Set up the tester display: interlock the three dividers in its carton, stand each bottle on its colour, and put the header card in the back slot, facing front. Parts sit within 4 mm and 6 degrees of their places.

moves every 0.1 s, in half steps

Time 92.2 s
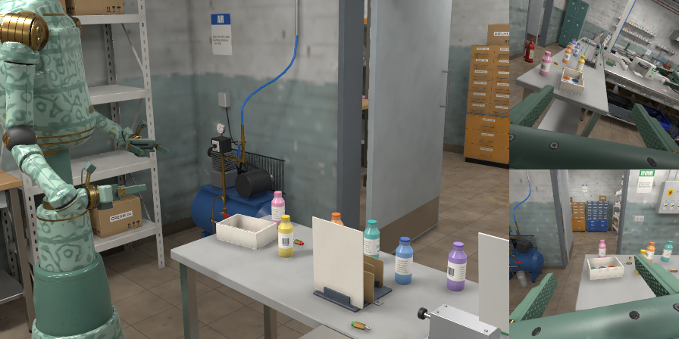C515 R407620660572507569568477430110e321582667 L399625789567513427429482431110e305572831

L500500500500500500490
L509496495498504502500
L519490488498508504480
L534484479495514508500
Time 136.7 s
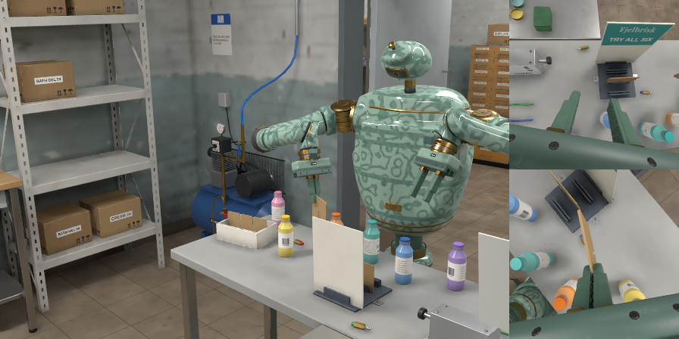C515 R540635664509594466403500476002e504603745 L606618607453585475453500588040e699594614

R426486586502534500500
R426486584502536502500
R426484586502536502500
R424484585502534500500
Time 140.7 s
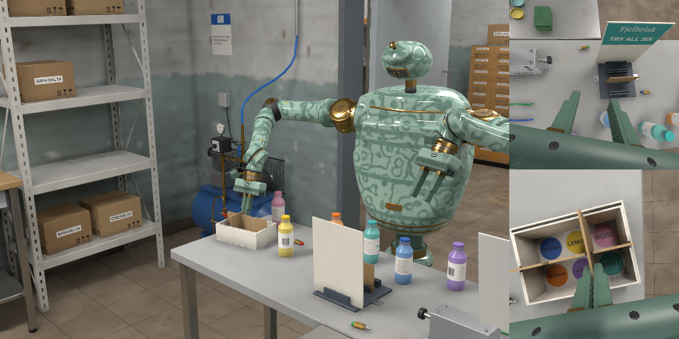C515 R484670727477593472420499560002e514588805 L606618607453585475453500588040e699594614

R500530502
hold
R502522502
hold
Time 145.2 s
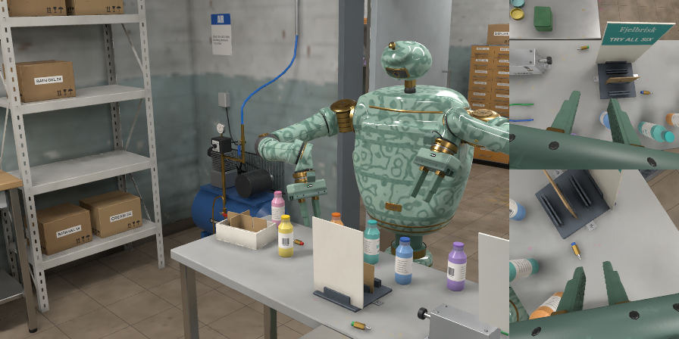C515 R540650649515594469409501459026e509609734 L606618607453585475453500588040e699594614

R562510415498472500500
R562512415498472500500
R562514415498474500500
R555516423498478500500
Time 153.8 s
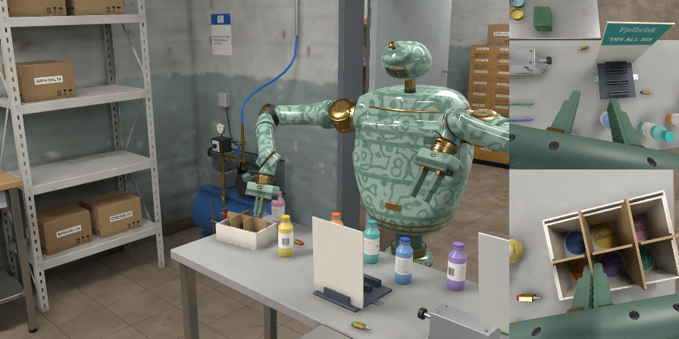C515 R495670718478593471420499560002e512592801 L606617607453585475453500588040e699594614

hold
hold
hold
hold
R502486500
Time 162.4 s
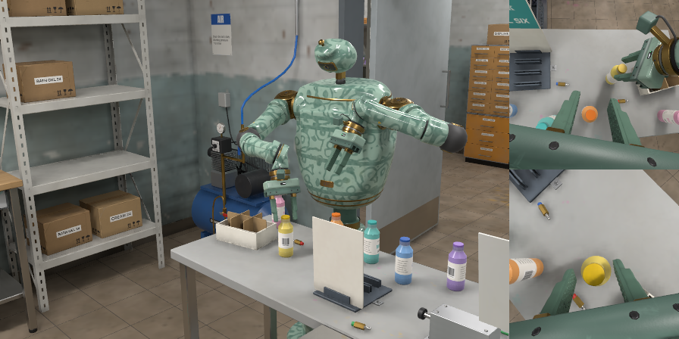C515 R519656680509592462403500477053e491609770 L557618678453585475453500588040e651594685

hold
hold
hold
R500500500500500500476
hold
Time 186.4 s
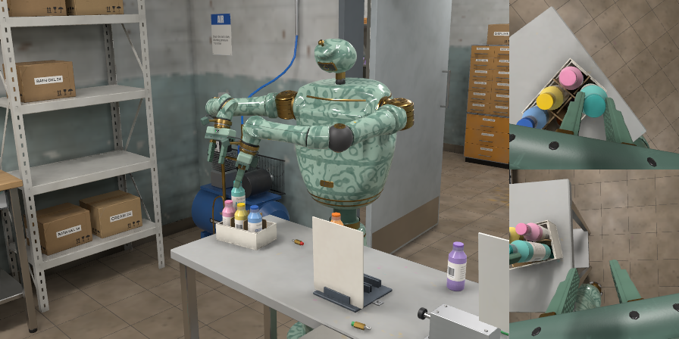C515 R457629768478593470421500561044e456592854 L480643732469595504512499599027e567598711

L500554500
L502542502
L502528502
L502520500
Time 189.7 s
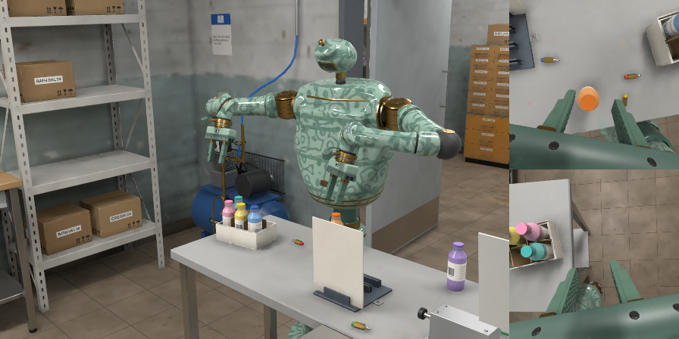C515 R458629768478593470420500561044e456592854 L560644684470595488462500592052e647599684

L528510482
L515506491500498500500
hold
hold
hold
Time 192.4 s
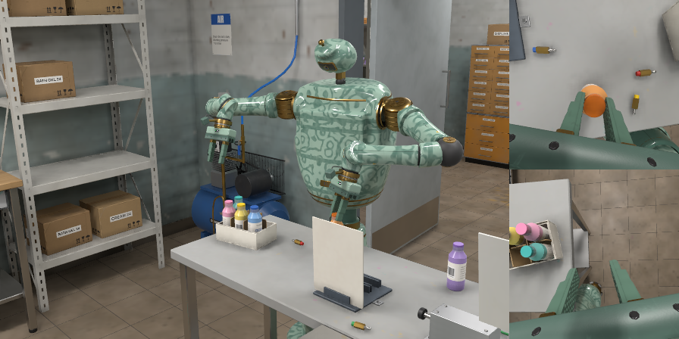C515 R458629768478593470421500561044e456592854 L561659685471595487460500592027e649605687

L487462509
L464446519500506500500
R500500502 L441440533500510500500
L426438541500512500500
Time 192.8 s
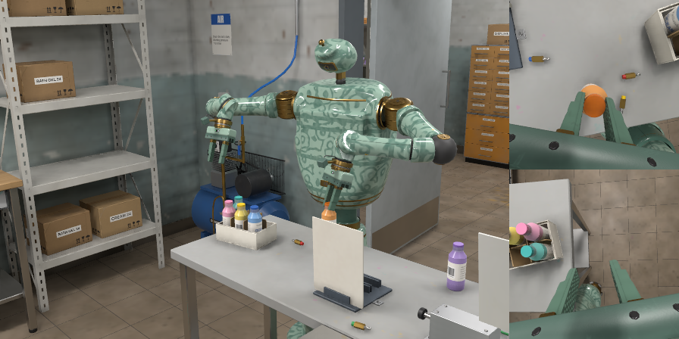C515 R458629768478593470421500561044e456592854 L554649689471595489465500594027e641602684

L418438545500514502500
L413442546500516502500
L413444548500518502500
L413444548500518502500
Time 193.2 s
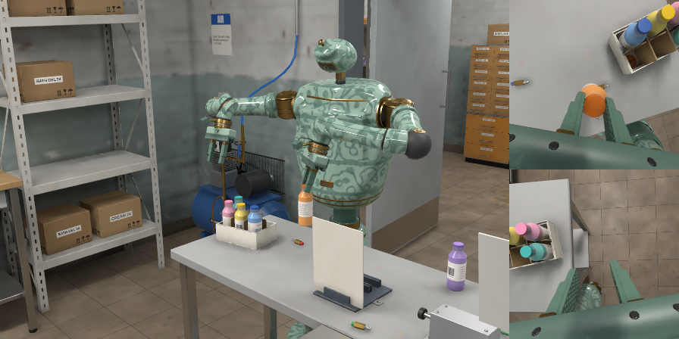C515 R458629768478593470421500561044e456592854 L535637699469595493476500597027e620596682

L413446548500516500500
L413448548500516500500
L413448548500516502500
L420454545500514502500
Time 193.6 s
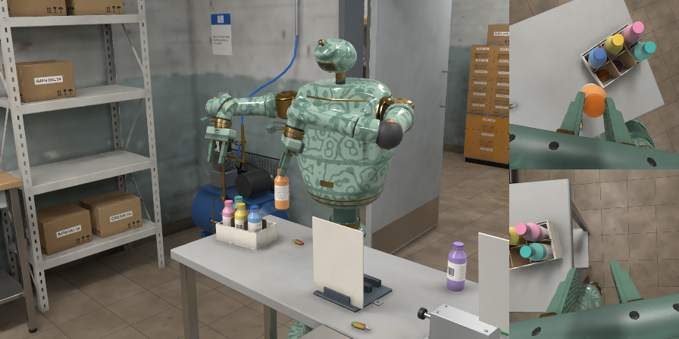C515 R457629768478593470421500561044e456592854 L516626709469595497488500599027e599588687

L430462538500510502500
L447474529500506502500
L466486519500504502500
L485496509
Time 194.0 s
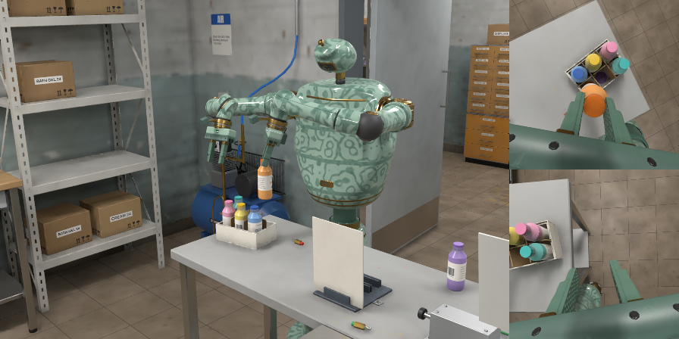C515 R457629768478593470421500561044e456592854 L503620716469595499494500600027e587584693

L498498502
hold
hold
L500514500e498518500
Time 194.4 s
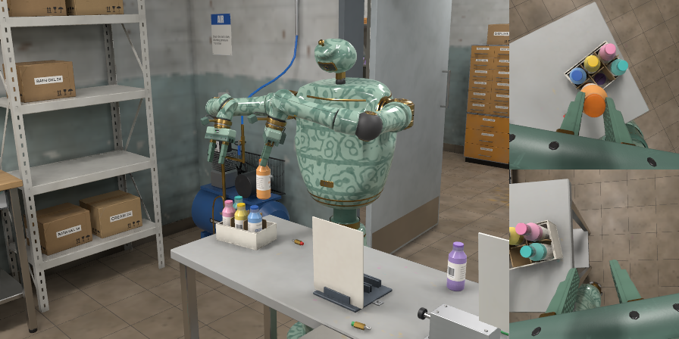C515 R457629768478593470420500561044e456592854 L503620716468595499494499600027e587584693

L500534500
L500550498498500500500
L500558498
L502564502
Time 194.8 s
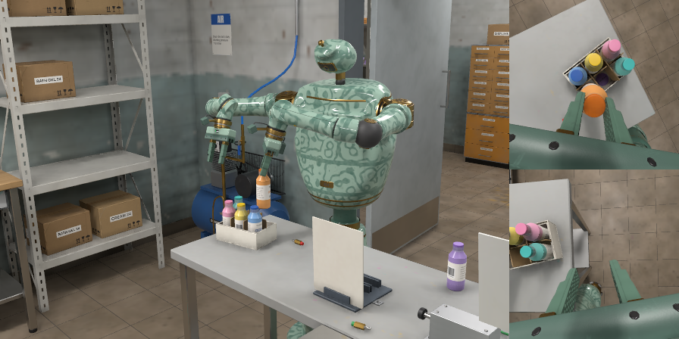C515 R457629768478593470421500561044e456592854 L503630715468595498494500600027e587591693

L502566502
L502564500
L502564500
L500560500
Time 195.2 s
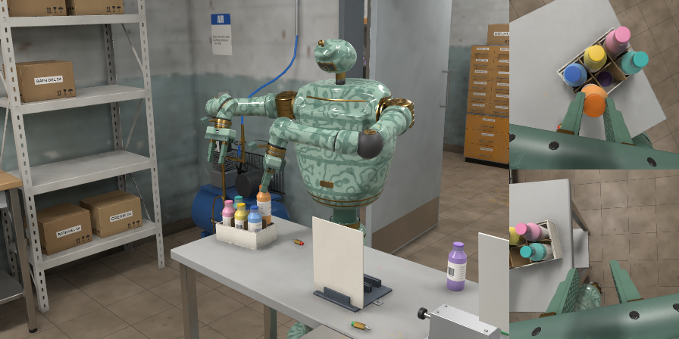C515 R457629768478593470421500561044e456592854 L503645716468595498494500600027e588600693

L502556500
L502542502
L502528502
L502520502
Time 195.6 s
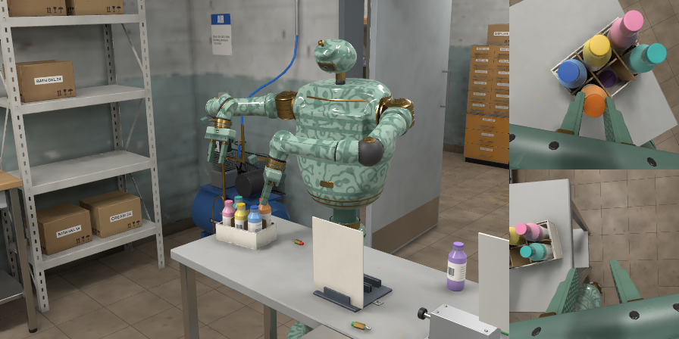C515 R457629768478593470421500561044e456592854 L503655716468595498494500600027e589606694

L500516500
L500508500
L502504500500500500517
hold
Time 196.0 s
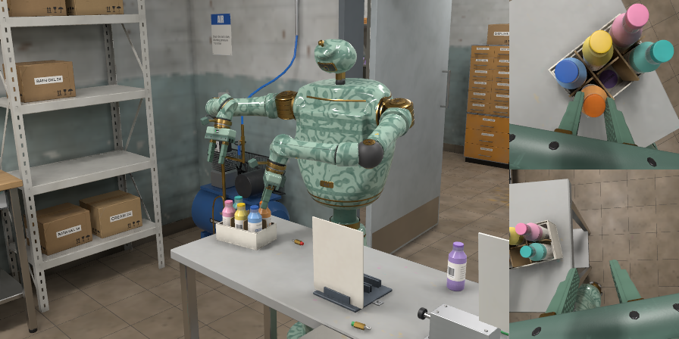C515 R457629768478593470421500561044e456592854 L503658716468595498494500600029e589607694

L502500500
hold
L500500500
hold
hold
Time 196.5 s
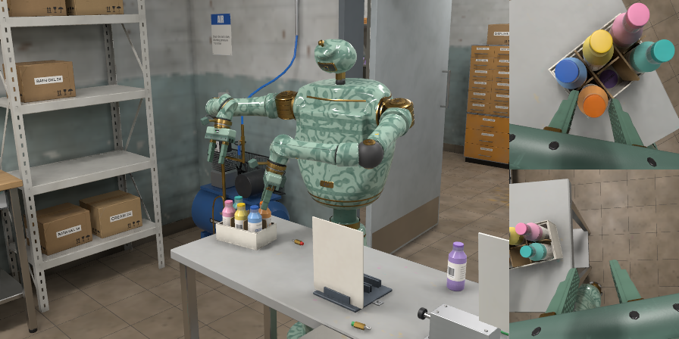C515 R457629768478593470421500561044e456592854 L503658716468595498494500600044e589607694

L502478500
L504456498
L515438489500496500500
L532432479500490500503e526468480
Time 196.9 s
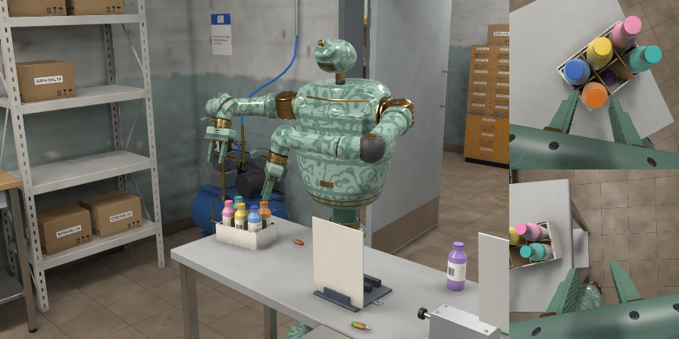C515 R457629768478593470420500561044e456592854 L505648714468595497492500600044e590602693

L558446459500484500500
L582468439500478500500
L593484432500474500500
L593492432500472500500
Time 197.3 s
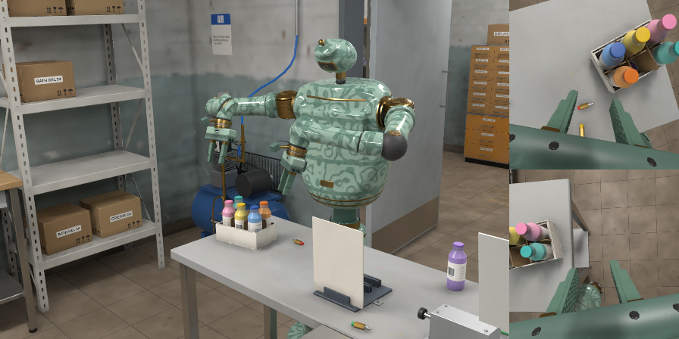C515 R458629768478593470420500561044e456592854 L522641701469595491475501597047e605599685

L593498432500470500500
L593500432500470500503
L595500430500468502500
L595502430500466502500
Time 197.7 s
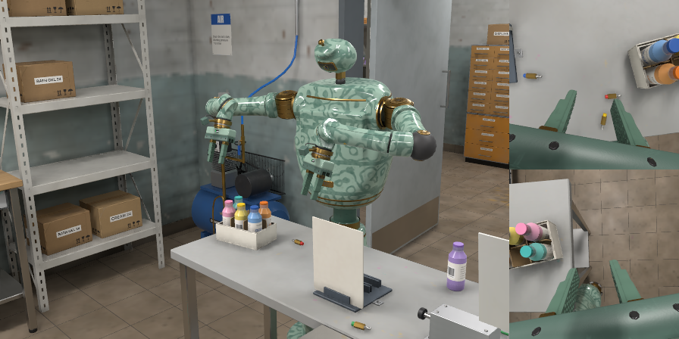C515 R457629768478593470420500561044e456592854 L542641686470594484453500588050e627598682

L595502430500466500500
L595500430500464500500
L595500432500464500500
L595500432498464500503
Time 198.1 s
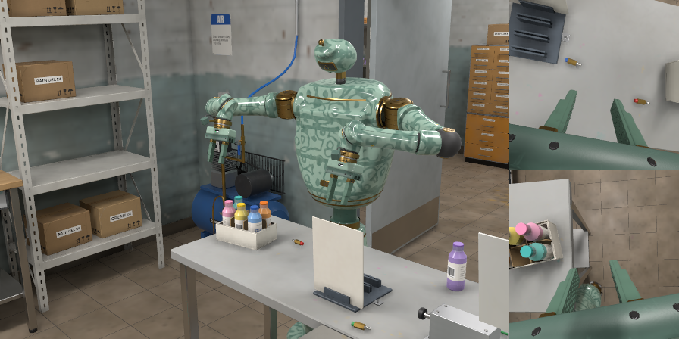C515 R457629768478593470420500561044e456592854 L560641673474594478434499575050e647598684

L595500430498462500500
L593500432498464500500
L593500432498464500500
L593500432500464500500
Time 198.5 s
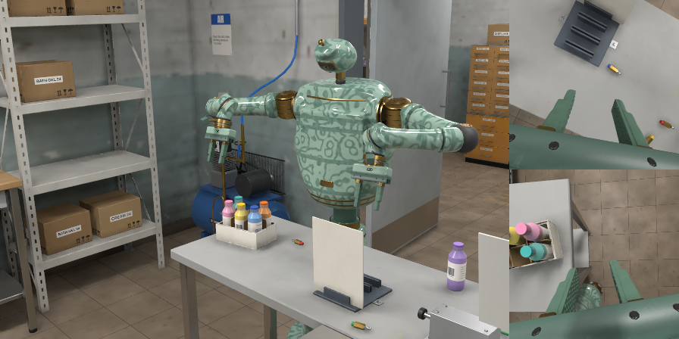C515 R457629768478593470420500561044e456592854 L583642656482594470414500551053e662595690

L593500432498464500500
L594500434498466500500
L594500434498468500500
L594500434498468500500
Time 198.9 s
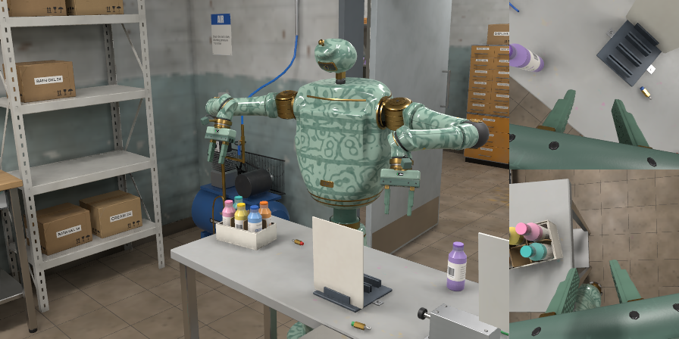C515 R458629768478593470420500561044e456592854 L604642641490593465404500528053e672593695

L594500434498468500500
L594500434498470500500
L592502434498472500500
L588502436498476500500
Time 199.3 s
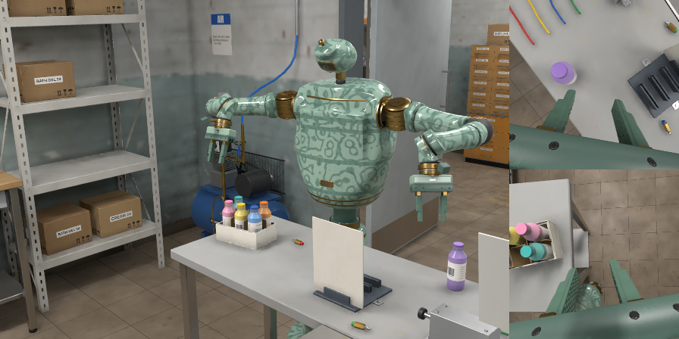C515 R458629768478593470420500561044e456592854 L624642627497593463400500506053e676592698

L579504445498480500500
L564506456498484500500
L545508468498490498500
L528510478498494498500
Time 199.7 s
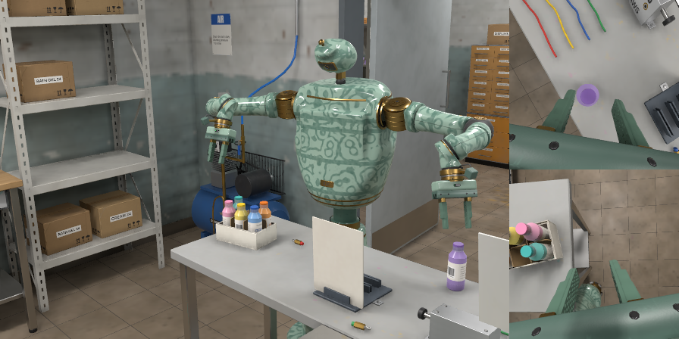C515 R458629768478593470420500561044e456592854 L637644618502593462400500495053e677592699

L513506489500496500500
hold
L500498502
hold
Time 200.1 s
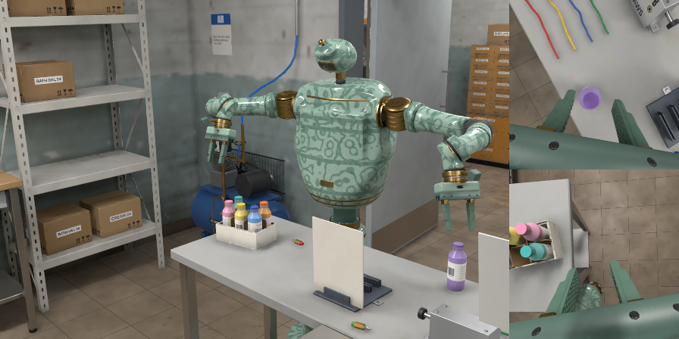C515 R458629768478593470421500561044e456592854 L638644617502593463400500494053e676592698

L502502502
L500516504
L499532506
L499548506
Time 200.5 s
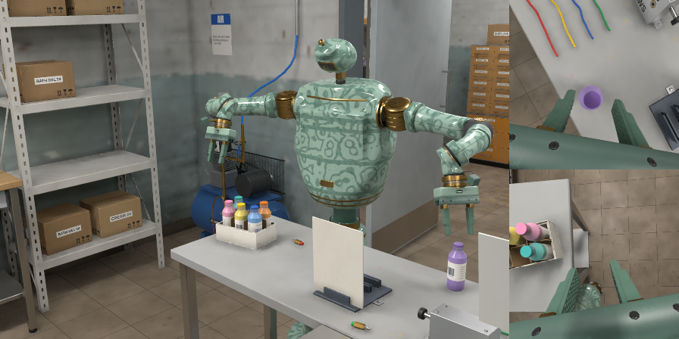C515 R457629768478593470420500561044e456592854 L638649618502593462400500494053e677593699

L500556504
L500548500
L500532498
L500516500
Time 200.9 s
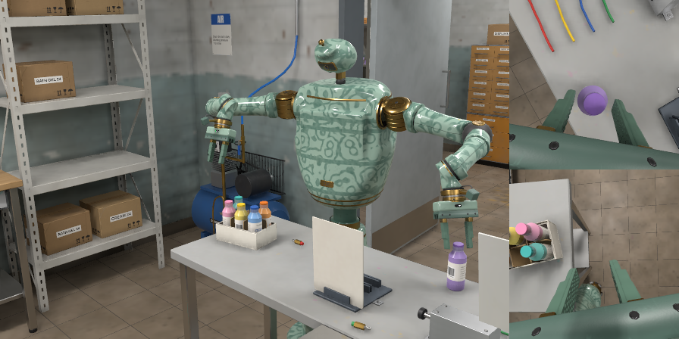C515 R458629768478593470420500561044e456592854 L638659618502593463400500494053e676595698

L500504500
hold
L500498500500500500494
L500500500
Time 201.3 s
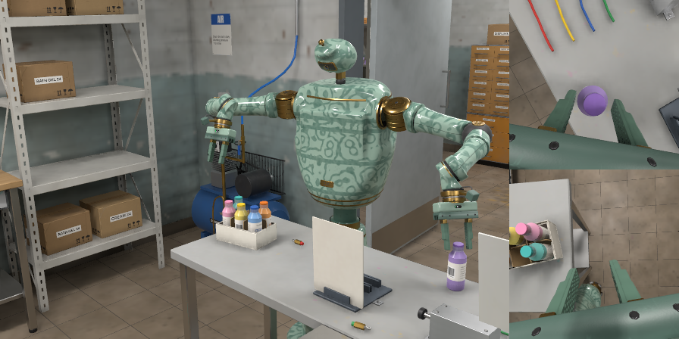C515 R457629768478593470421500561044e456592854 L638659618502593463400500494051e676596698

hold
hold
L500500502500500500476
hold
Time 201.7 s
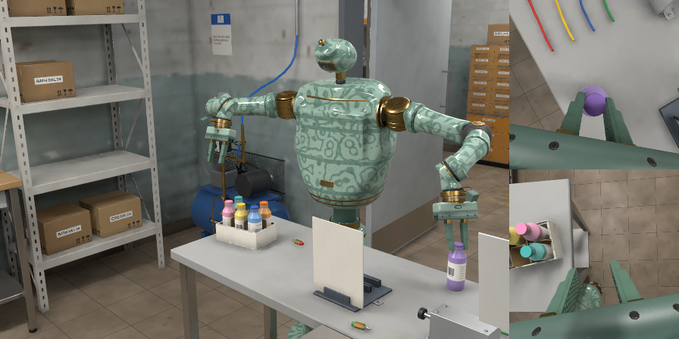C515 R458629768478593470421500561044e456592854 L638659618502593463400500494027e676596698

hold
hold
L500500500500500500494
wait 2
L495484506500502500500
L485466513498506500500
L461456527498510500500
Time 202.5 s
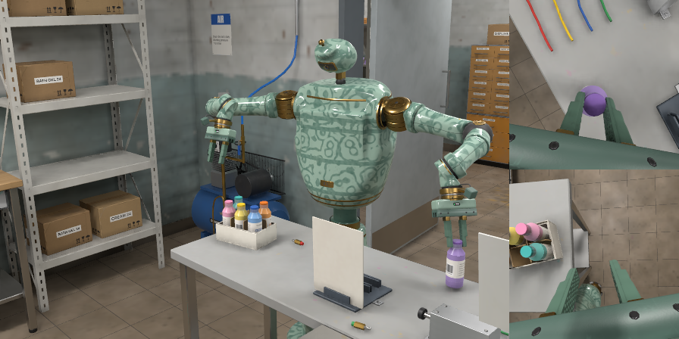C515 R458629768478593470421500561044e456592854 L637656619501593462400500496027e677595699

L438456545500514500500
L422460557500518500500
L414464562500522500500
L410470564500524500500
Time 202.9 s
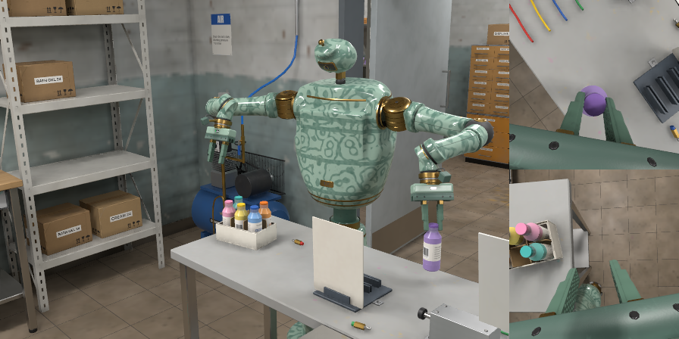C515 R457629768478593470421500561044e456592854 L621648630497592462400501509027e677593699

L410472564502526502500
L408472566502528502500e479498484
L408474566500528500500
L408474566500528500500
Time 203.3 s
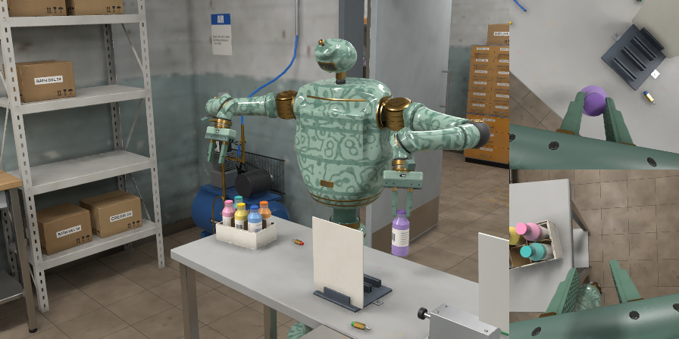C515 R458629768478593470421500561044e456592854 L601642644489593464404500529027e672593695

L410474566500530500500
L410474566500532502500
L410474566500532502500
L410474566502532500500
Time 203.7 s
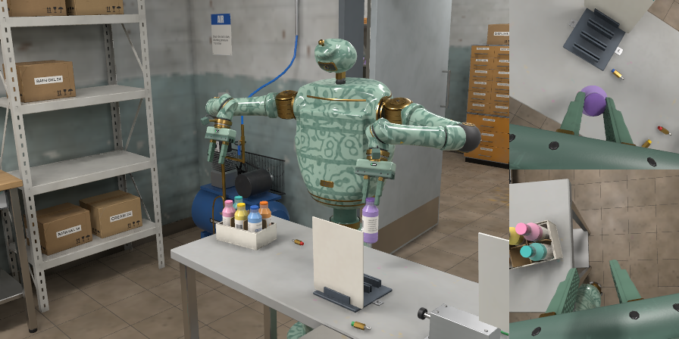C515 R458629768478593470421500561044e456592854 L584638656482593467412500548027e662595690

L410474566502532500500
L408474566500532500500
L410474566500532502500
L412474566500532502500
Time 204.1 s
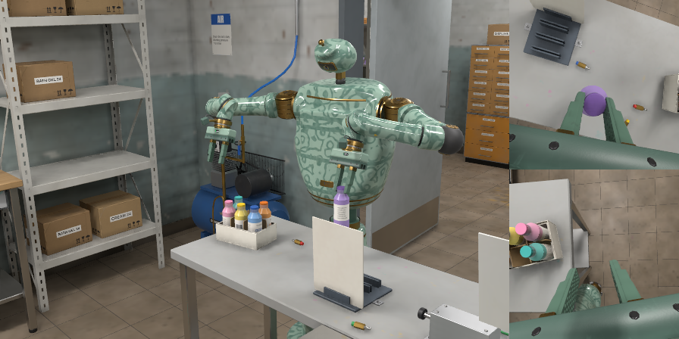C515 R457629768478593470421500561044e456592854 L561632672474593473428500569027e646595684

L411474568500534500500
L412474566500532500500
L412474566500530502500
L412474566500530502500
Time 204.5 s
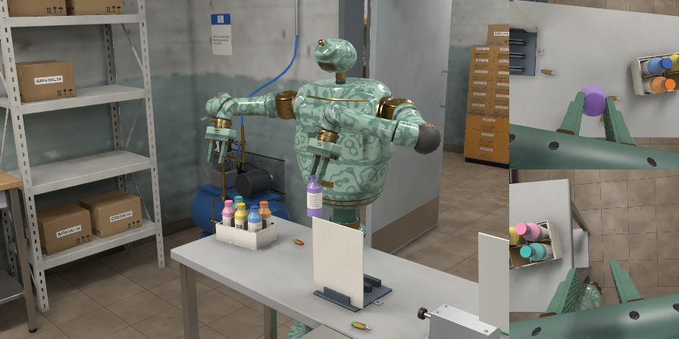C515 R457629768478593470421500561044e456592854 L542626687468593480447500585027e627593681

L414474566500530500500
L414474566500530500500
L414474566500528500500
L412474566500526502500
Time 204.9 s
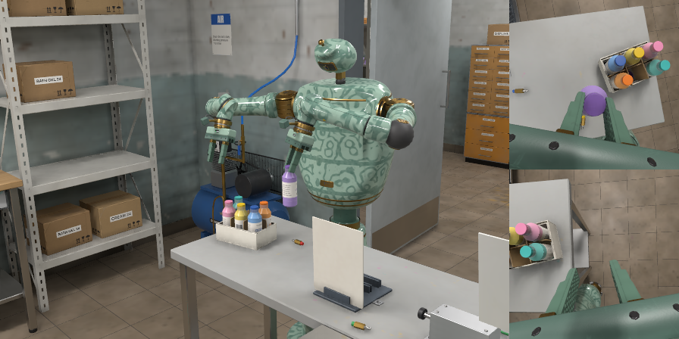C515 R457629768478593470421500561044e456592854 L522621701466593488467500594027e607589684

L412474566500526502500
L414478566502524502500
L414484564500522502500
L420492559500518502500
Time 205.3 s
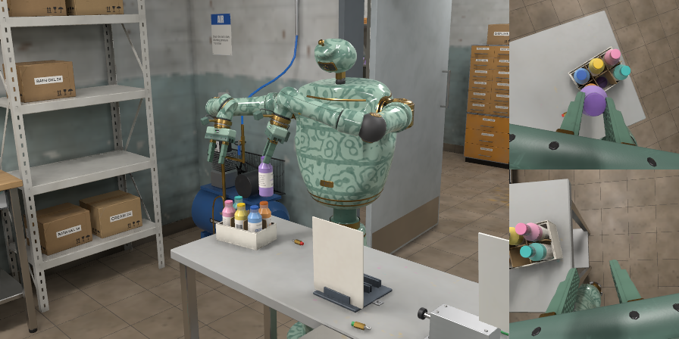C515 R457629768478593470421500561044e456592854 L503617716464593495485499599027e587585692

L433500550500516500500
L455512534500512500500
L476520518500506502500
L491514505
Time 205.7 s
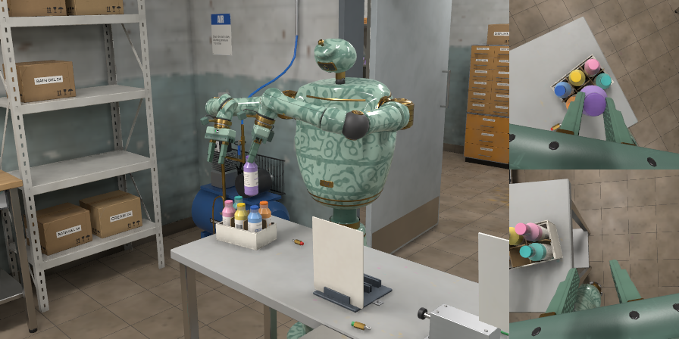C515 R457629768478593470421500561044e456592854 L492619724464593498494500600027e578585699

hold
hold
hold
L502514500
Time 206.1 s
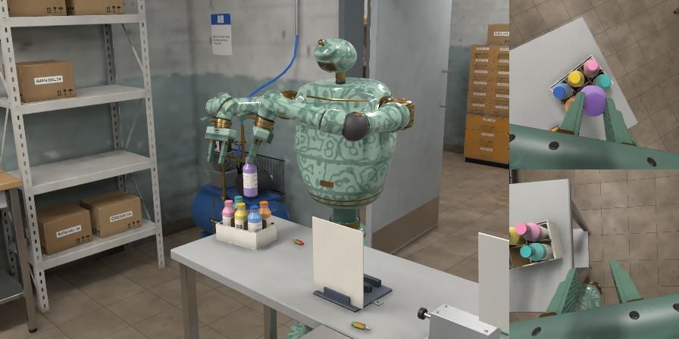C515 R457629768478593470421500561044e456592854 L491620724463593498494499600027e578585699

L502534500
L502550500
L502558498500500502500
L502564500
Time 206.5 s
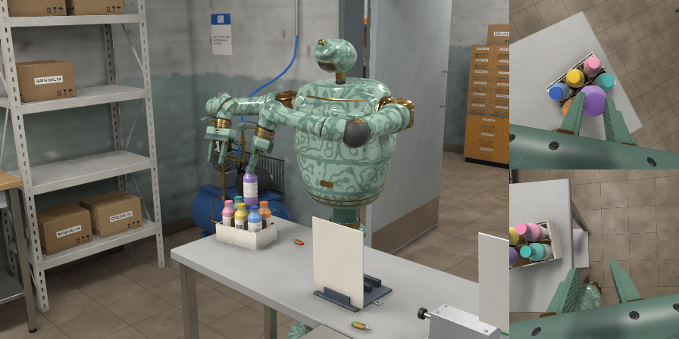C515 R457629768478593470421500561044e456592854 L492631724463593498494499600027e579592699

L502566502e506550503
L502564502
L500566502
L500562500
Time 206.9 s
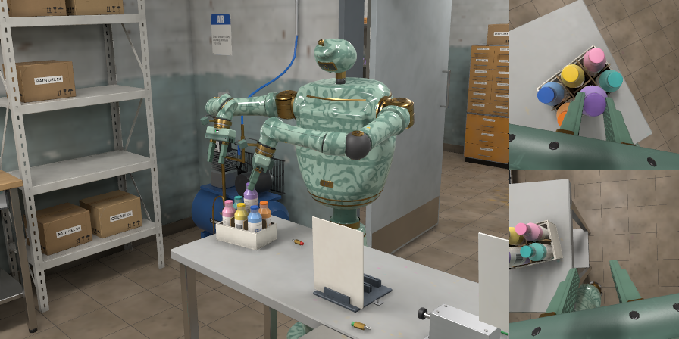C515 R457629768478593470421500561044e456591854 L492644724462593498494499600027e580602700

L502556500
L502540500
L502528500
L502520502
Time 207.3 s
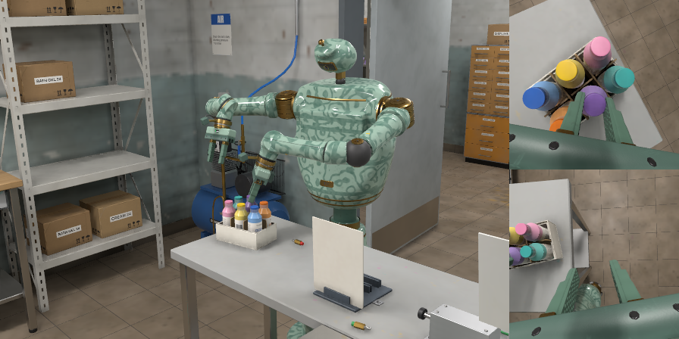C515 R457629768478593470421500561044e456591854 L492656724462593498494499600027e580608701

L502516502
L502508502
L500504500500500500517
hold
